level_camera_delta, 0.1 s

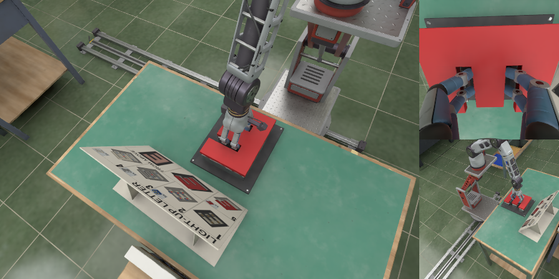R 37 723 381, 0 100 1, -52 1 -85, 52, tips 18 -34 146, 18 34 146, -18 34 146, -18 -34 146. Base. Camera 801, -7 89 45, 100 7 0

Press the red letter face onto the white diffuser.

R499507499500500500485t500521494i500469491m500469491r500531490 B500500500
